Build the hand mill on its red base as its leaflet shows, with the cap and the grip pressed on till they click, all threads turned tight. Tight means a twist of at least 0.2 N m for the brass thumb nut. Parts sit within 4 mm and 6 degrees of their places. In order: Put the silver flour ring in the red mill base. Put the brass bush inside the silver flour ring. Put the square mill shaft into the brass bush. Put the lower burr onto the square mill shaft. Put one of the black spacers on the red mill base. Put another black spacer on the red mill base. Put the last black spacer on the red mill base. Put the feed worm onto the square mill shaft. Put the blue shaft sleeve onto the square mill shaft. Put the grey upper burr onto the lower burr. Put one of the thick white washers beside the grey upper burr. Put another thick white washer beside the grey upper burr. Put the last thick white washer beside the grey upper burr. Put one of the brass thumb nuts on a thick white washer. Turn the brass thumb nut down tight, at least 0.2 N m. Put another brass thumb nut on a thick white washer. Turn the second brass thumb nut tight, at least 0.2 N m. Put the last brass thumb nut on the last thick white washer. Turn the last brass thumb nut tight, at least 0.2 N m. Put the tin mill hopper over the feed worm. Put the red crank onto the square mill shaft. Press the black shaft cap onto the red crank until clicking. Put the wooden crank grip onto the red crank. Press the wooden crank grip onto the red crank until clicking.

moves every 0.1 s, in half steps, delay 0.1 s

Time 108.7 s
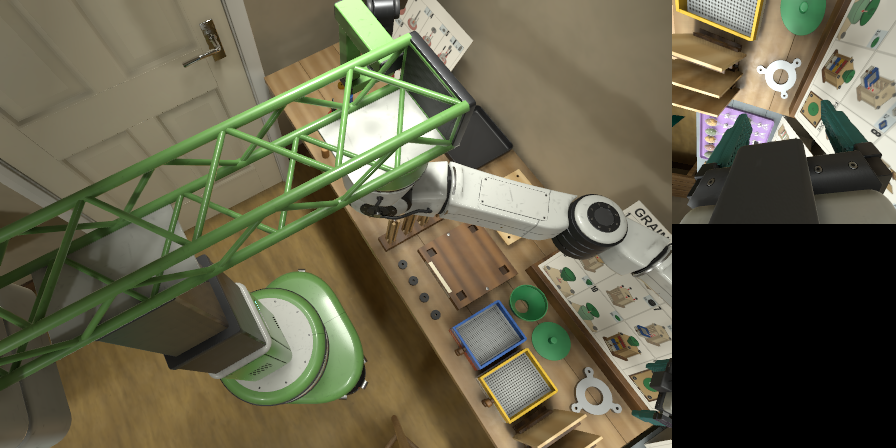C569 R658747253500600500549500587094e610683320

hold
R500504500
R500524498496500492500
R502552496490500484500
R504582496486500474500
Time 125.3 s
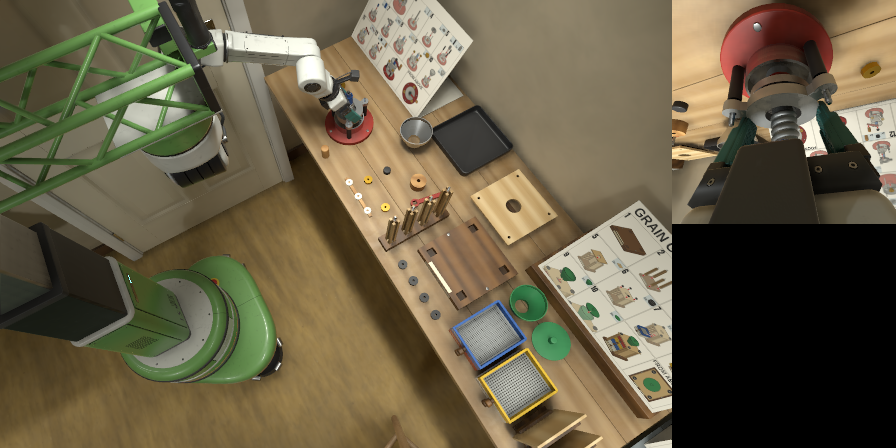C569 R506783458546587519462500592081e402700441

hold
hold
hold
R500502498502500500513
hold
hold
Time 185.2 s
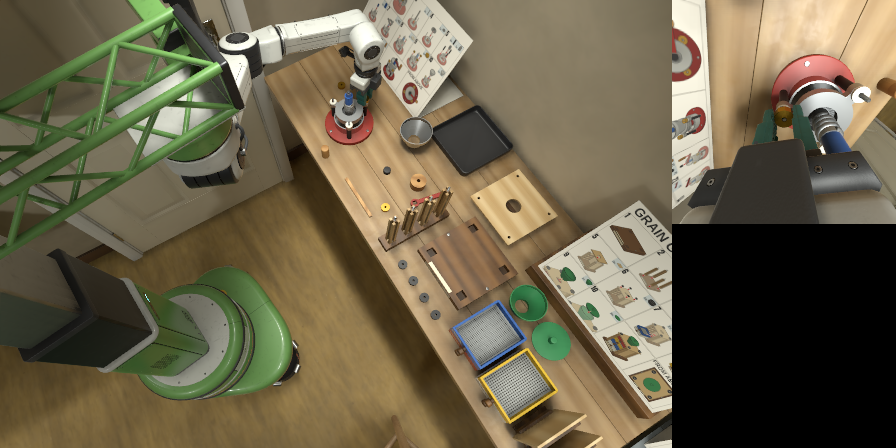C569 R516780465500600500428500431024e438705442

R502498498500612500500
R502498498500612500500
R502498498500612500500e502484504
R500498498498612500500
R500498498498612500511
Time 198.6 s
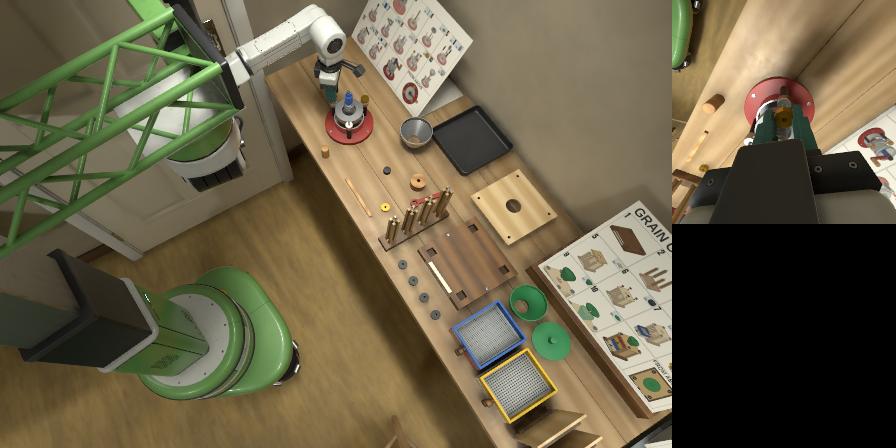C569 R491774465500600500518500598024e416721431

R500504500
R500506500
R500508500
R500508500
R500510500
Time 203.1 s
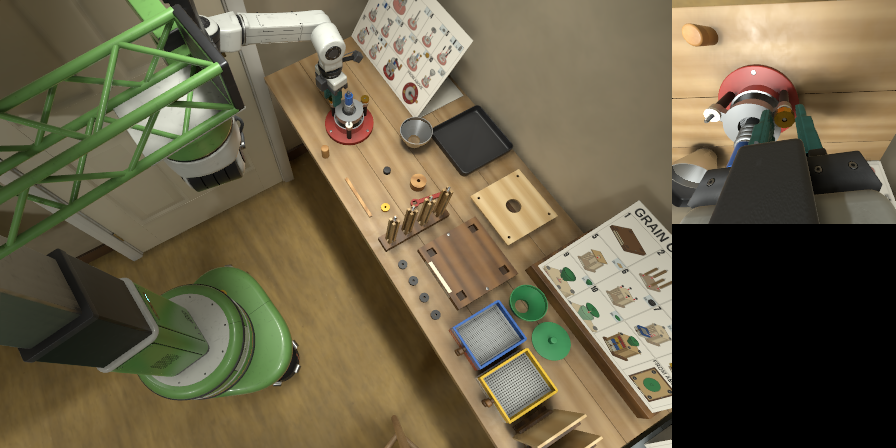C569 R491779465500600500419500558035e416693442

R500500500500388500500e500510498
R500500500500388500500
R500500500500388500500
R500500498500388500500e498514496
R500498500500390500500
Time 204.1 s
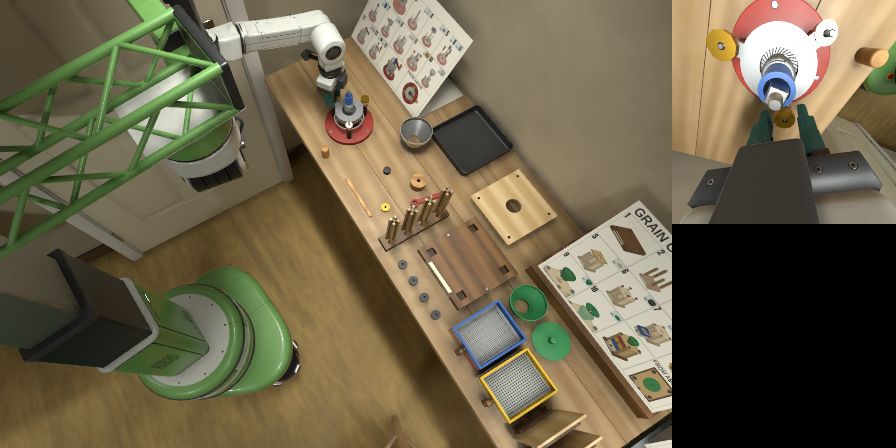C569 R491779465500600500477500403035e414702439

R500500500500388500500
R500500500502388500500
R500500500500390500500e498520492
R500498500500390500500
R498498500500388500500
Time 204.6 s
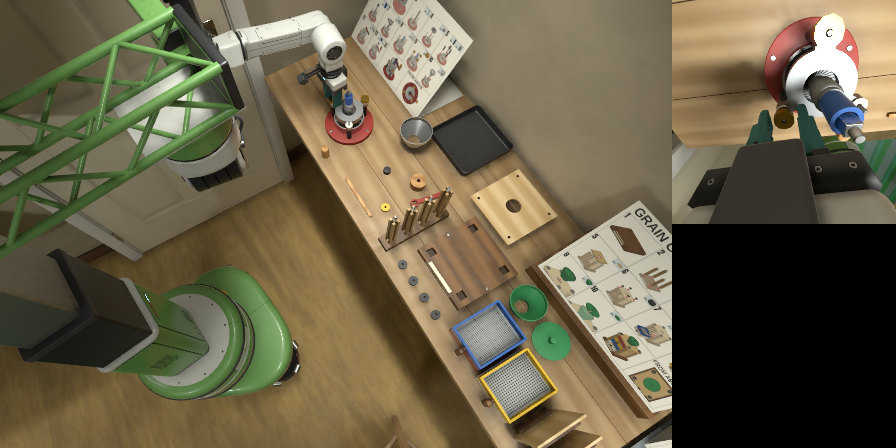C569 R491779465500600500572500430035e414707437

R500500498500388500500e498520492
R500500500500388500500
R500500500500388500500
R500500500500388500500
R500500500502390500500e502524488
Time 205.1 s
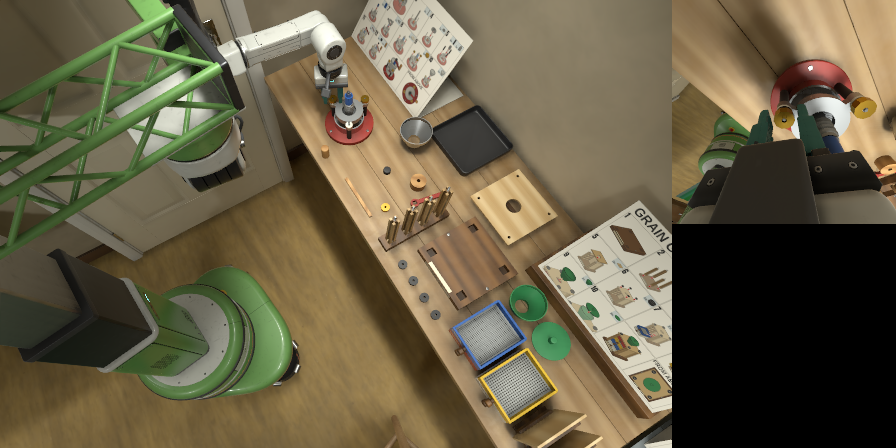C569 R491779465500600500597500526035e414714434

R500500500502390500500
R500498500500388500500
R502500498500388500500e506530486
R502500498500388500500
R500498500500396500479e506526486
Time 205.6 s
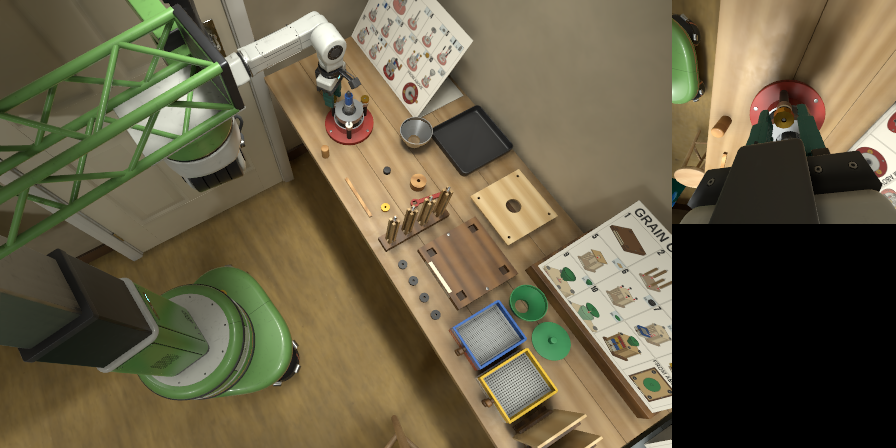C569 R491779465500600500527500596035e416722430

R500498500500434500500
R500500500500474500500
R500500498500494500500
hold
hold
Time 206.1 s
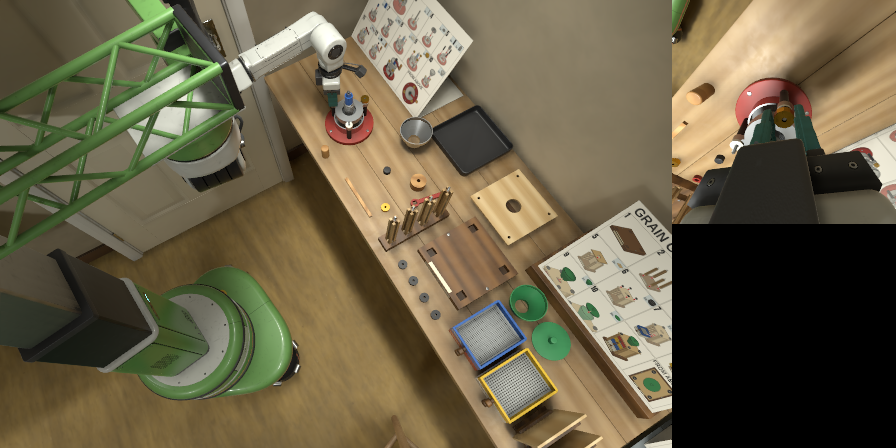C569 R491779465500600500497500600026e416724429

hold
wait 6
R498500498500546500500
R498500498500592500500e492474514
R500500500500610500500
R500500498500612500500e494466518
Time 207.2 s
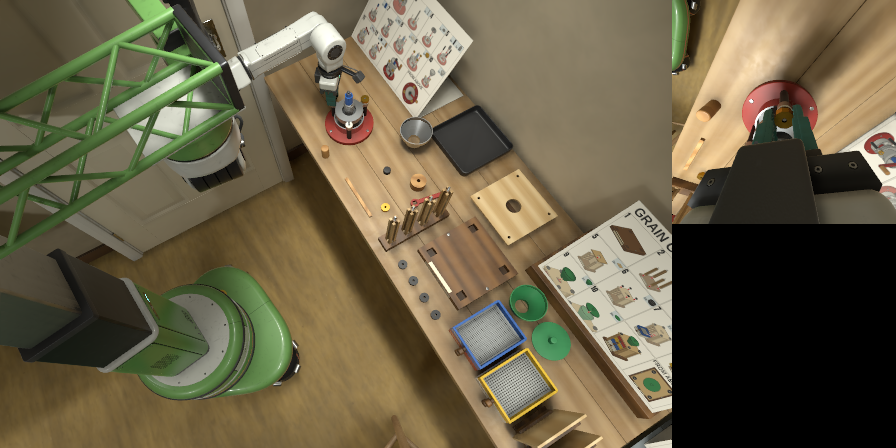C569 R491779465500600500539500592024e415720431

R500500498500612500500
R500500498500612500500
R500500498500612500500e498468516
R500500498500612500500
R500500498500612500500
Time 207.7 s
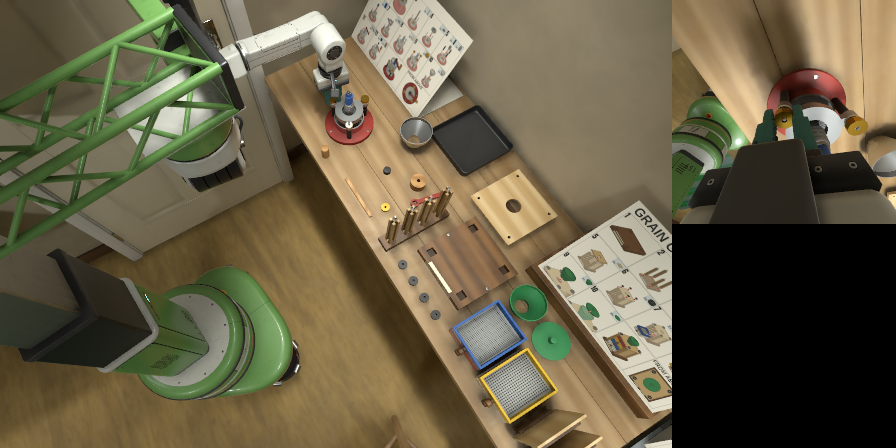C569 R491779465500600500599500514024e414712435

R500500498500612500500e500472512
R500500498500612500500
R500500498500612500500
R500500498500612502500e502476510
R500500498500612502500
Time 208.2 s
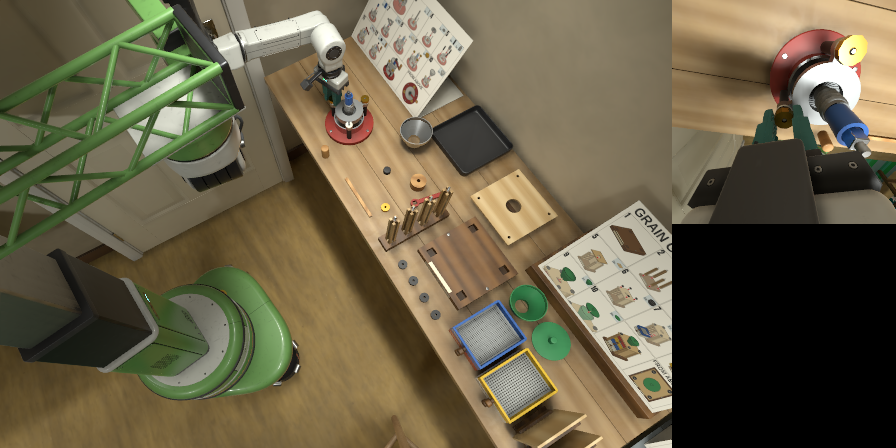C569 R491779465500600500562500422024e414705438

R498500498500612500500
R498500498500612500500e502476508
R498500498500612502500
R500500498500612502500
R500500498500612500500
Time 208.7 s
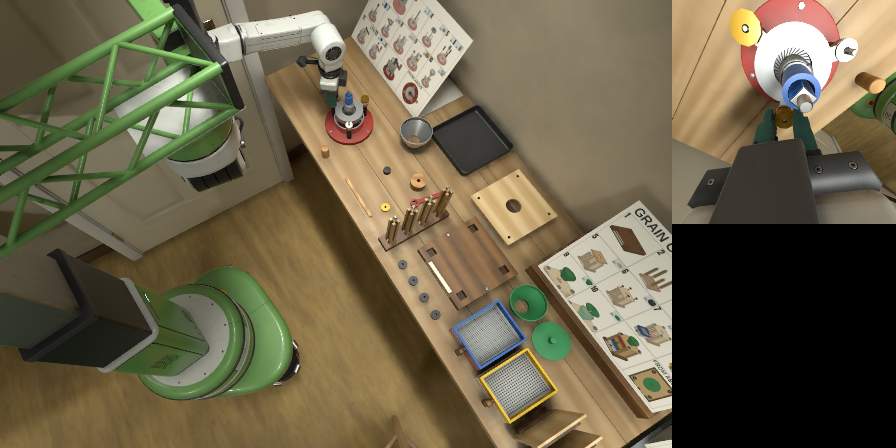C569 R491779465500600500455500411024e415700440

R500500500500612500500e506480508
R498500500500612502500
R500500500500612500500
R500500500500612500500e502484504
R500500500500612500500
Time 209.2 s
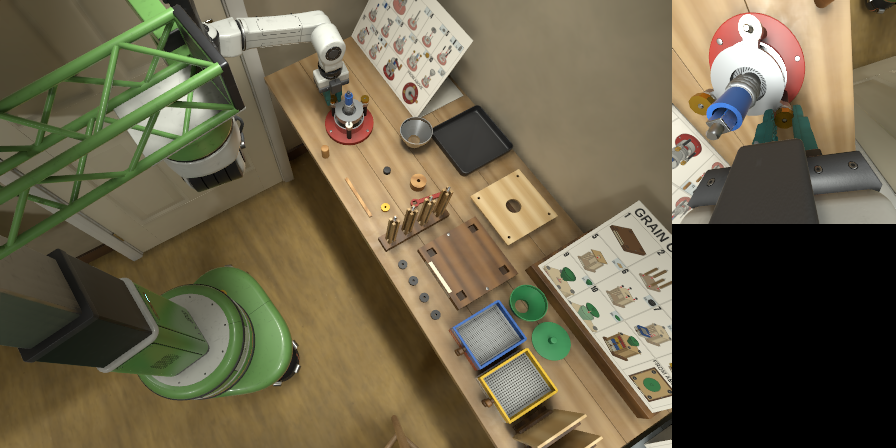C569 R491779465500600500402500483024e415696441

R500500500500612500500
R500500500500612500511e504488504
R500500500500612500500
R500500500500598500500
R500500500500522500500e504496502
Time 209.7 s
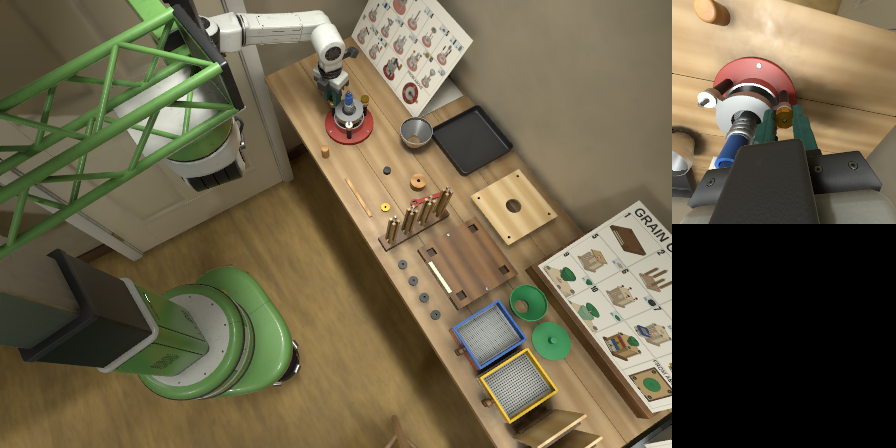C569 R491780465500600500440500580026e416693442

R500498500500438500500
R500498500500396500500
R500500498500388500500e498508498
R500500500500388500500
R500498500500388500500
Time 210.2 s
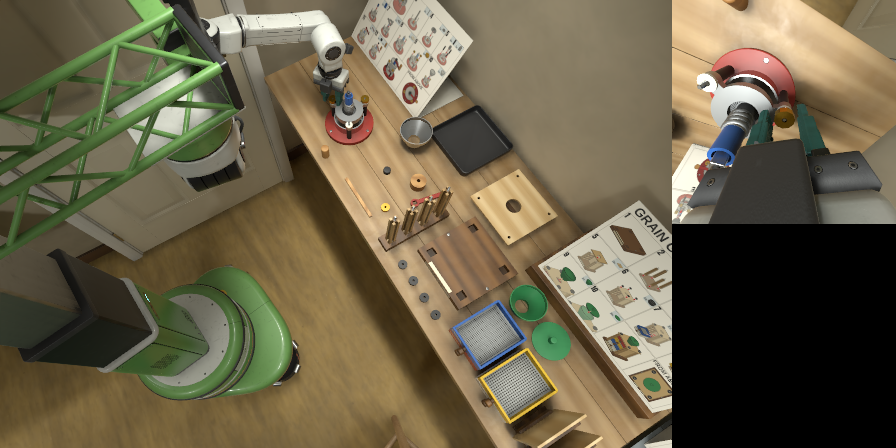C569 R491780465500600500402500521035e416695441

R500500500500388500500
R500500500500388500500e498512496
R498500498500388500500
R498498500500388502500
R500500500500390502500e500516496
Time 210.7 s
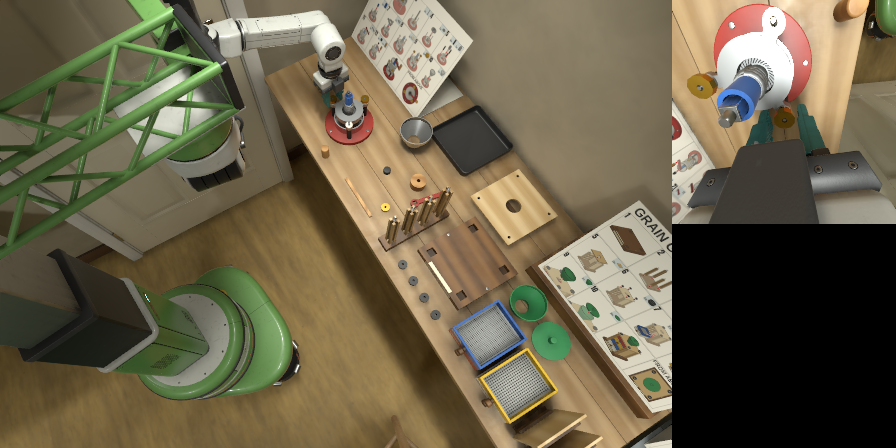C569 R490780464500600500432500427035e415699440

R502500500500390500500
R500498500502388500500
R500498500500388500500e498516494
R500500498500388500500
R500500500500388500500
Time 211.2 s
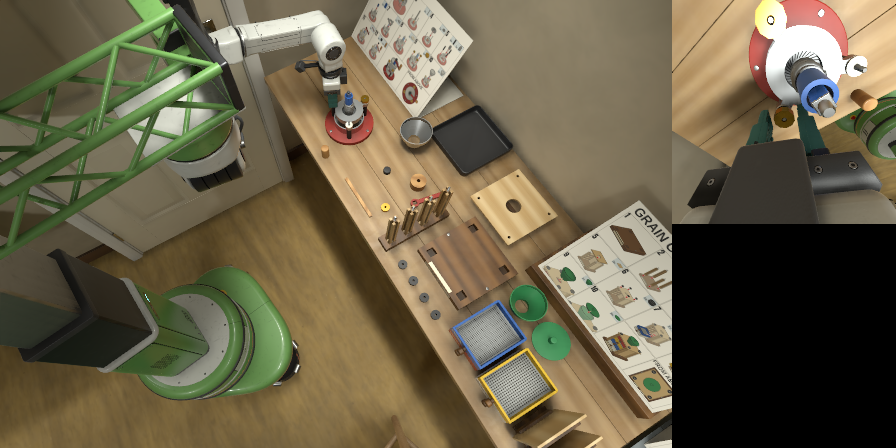C569 R491779465500600500527500404035e414704438

R500500498500388500500e498520492
R500500500500388500500
R500498500500390500500
R500500500500390500500e500524490
R500500500500388500500
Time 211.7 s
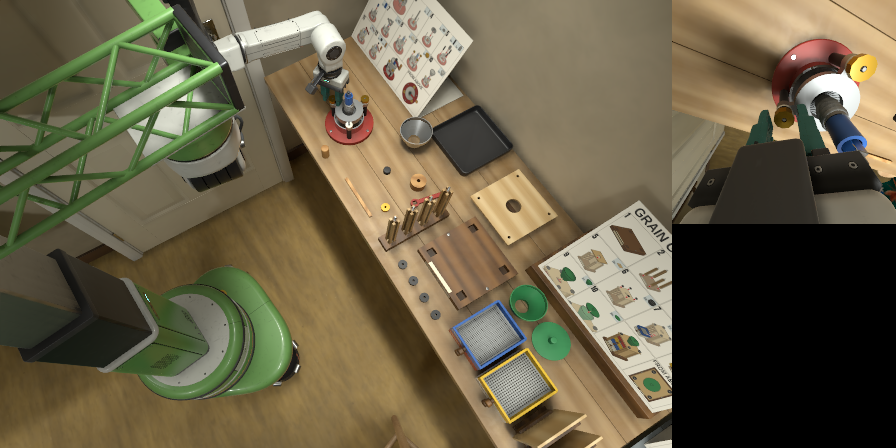C569 R491779465500600500597500474035e414710436

R500500500500388500500
R500500498500388500500e502526488
R500498498502388500500
R500498500502390500500
R500500500500390500500e506528486
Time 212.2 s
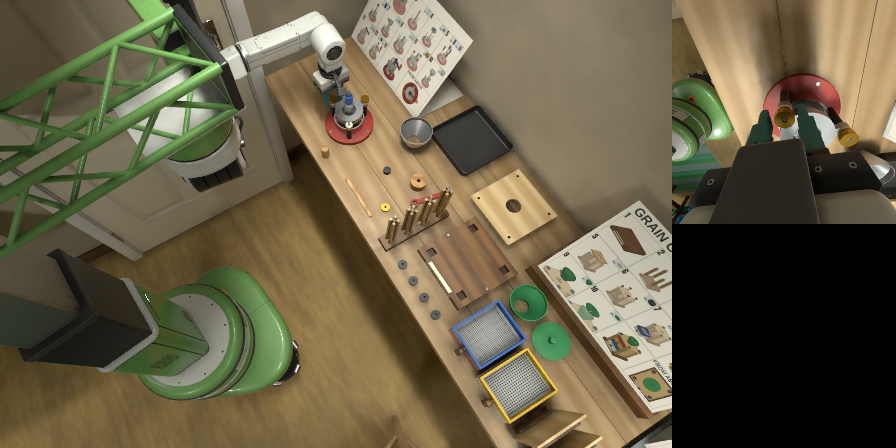C569 R491779464500600501572500570035e414718432

R500500500500388500500
R500500500500396500479e508526486
R500500498500432500500
R500500500500472500500
hold
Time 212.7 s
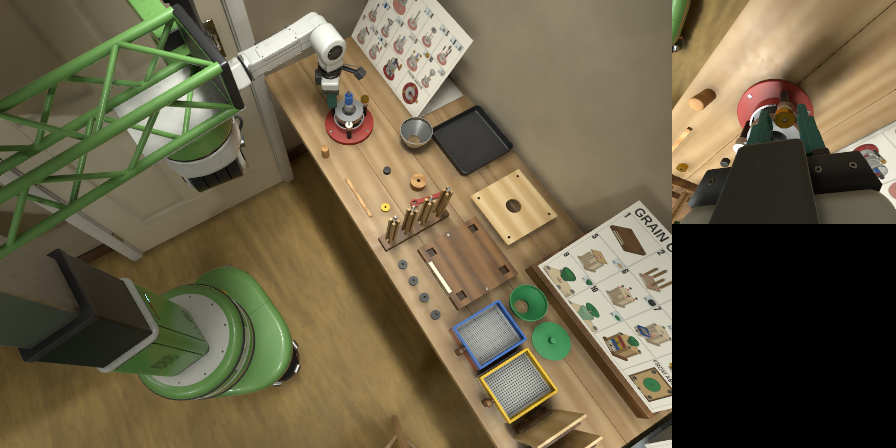C569 R491779464500600500498500600035e416724429

hold
hold
hold
hold
hold
R500498498500546500500
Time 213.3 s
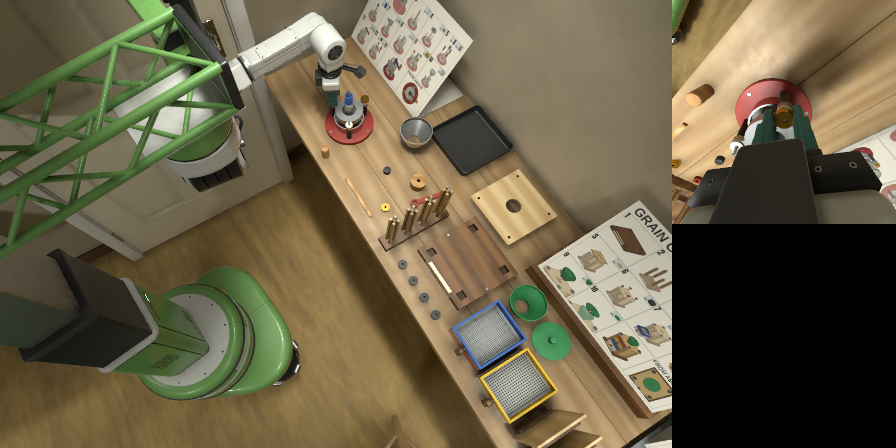C569 R491780465500600500498500600025e416724429

R500498498500592500500e494472516
R500498498500610500500
R500498500500612500500e494466518
R500498500500612500500
R500498500500612502500
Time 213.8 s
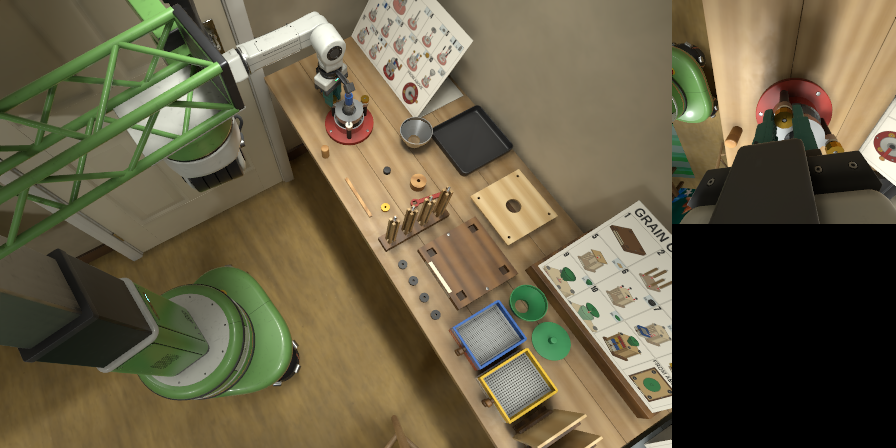C569 R491780465500600500580500560024e414716433

R500498498500612502500e498468516
R500498498500612500500
R500498498500612500500e500470514
R500498500500612500500
R500498500500612500500
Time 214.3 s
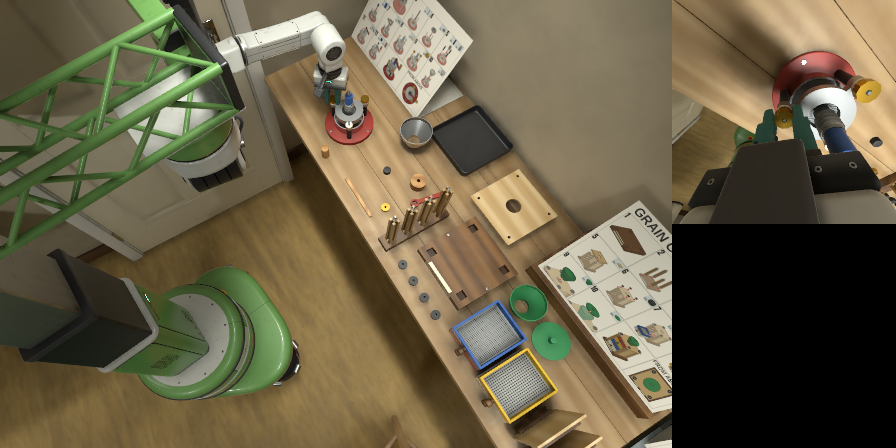C569 R491780465500600500593500462024e414709436

R500498500500612500500e502474510
R500498498500612502500
R500498498500612502500
R500498500500612500500e504476510
R500498500500612500500
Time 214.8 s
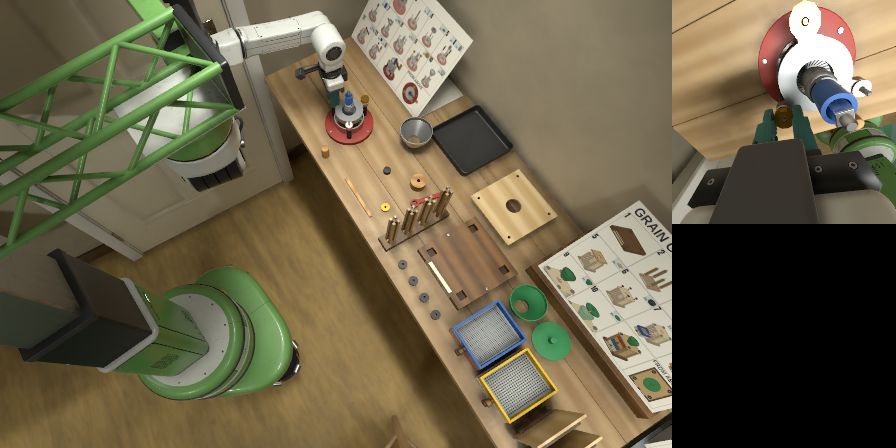C569 R491780465500600500515500401024e414703439

R500498500500612500500
R500498498500612500500e502482506
R500498498500612500500
R500498498500612500500e502480506
R500498498500612500500
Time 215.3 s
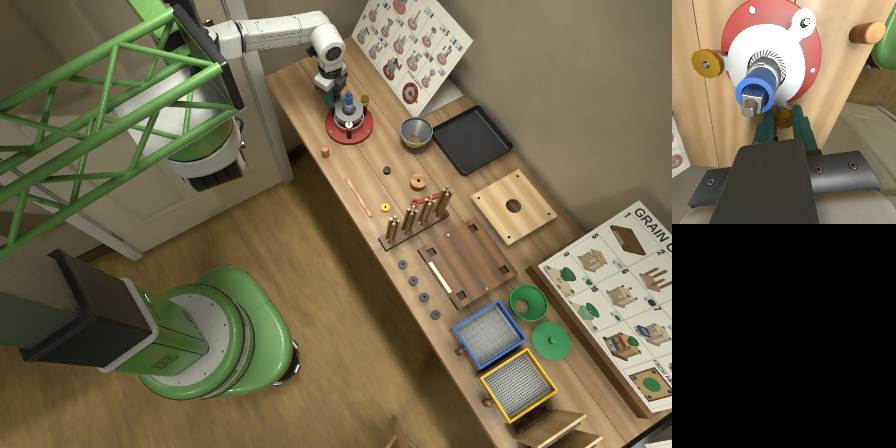C569 R491780465500600500423500437024e415698440

R500498498500612500500
R500498500500612500500e506482506
R500498500500612500500
R500498500500612500500
R500498498500612500511e504486504
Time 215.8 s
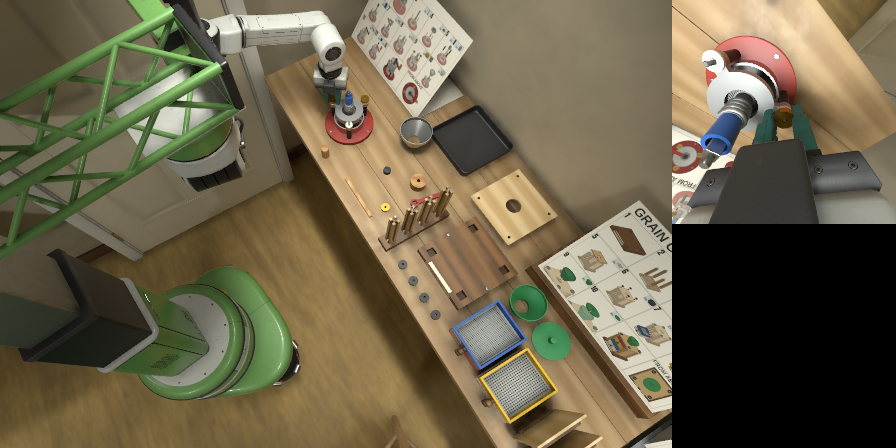C569 R491780465500600500410500544024e416695441

R500498498500612500500
R500498498500598502500
R500498500500522500500
R500498500500438500500e500502500
R498500500500396500500
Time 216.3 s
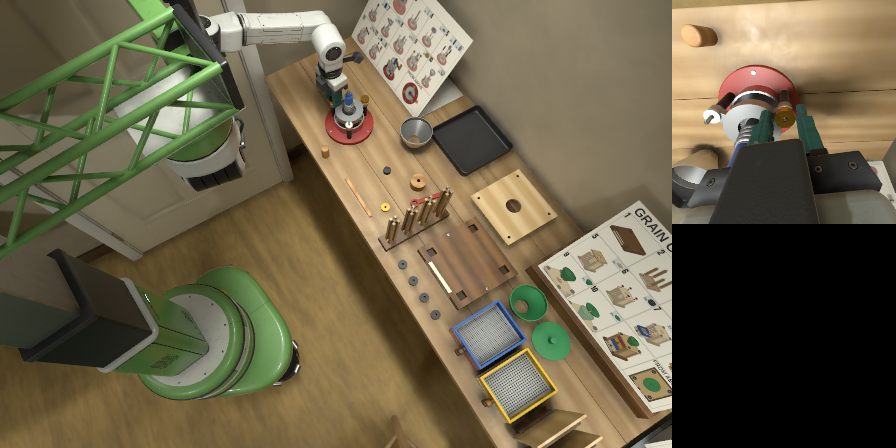C569 R491780465500600500426500567035e416693442

R500500500500388500500
R498500500500388500500e500510498
R500500500500388500500
R500498500500388500500
R500500498500388500500
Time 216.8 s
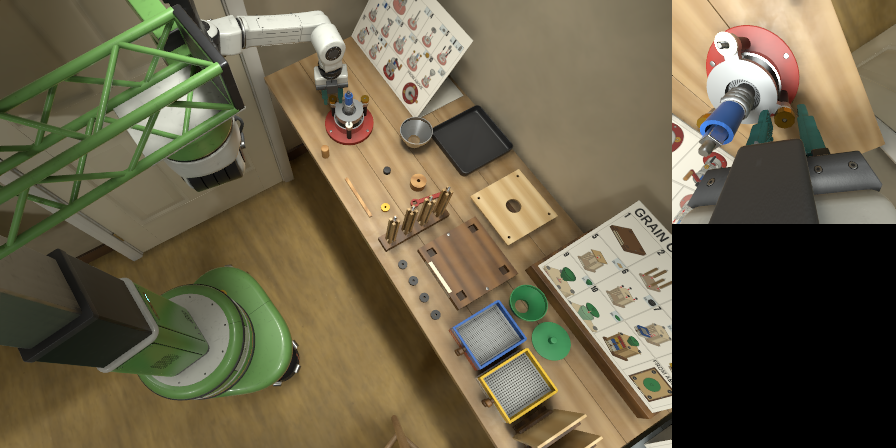C569 R491780465500600500404500471035e415697441

R500500500500388502500e498512496
R500500500500388502500
R500498500502390500500
R498500498502390500500e494514494
R500500500500388500500
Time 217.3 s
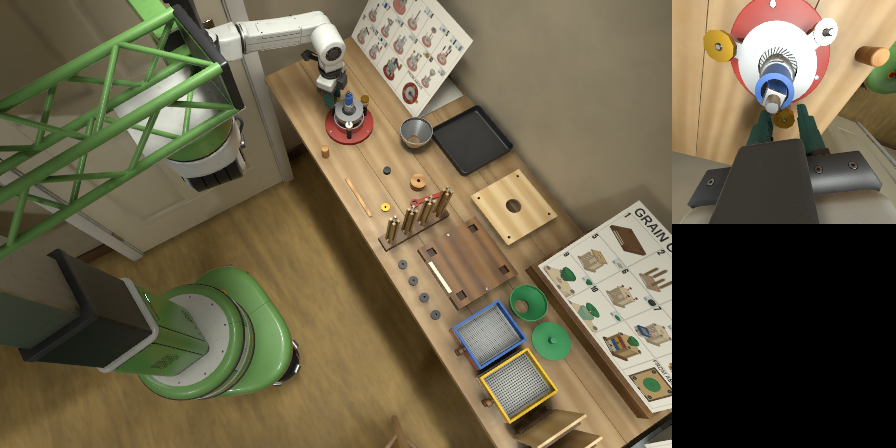C569 R491780464500600501476500403035e414701439

R500498500500388500500e502516496
R500500500500388500500
R500498500500388500500e500518494
R500500500500388500500
R500500500500388500500
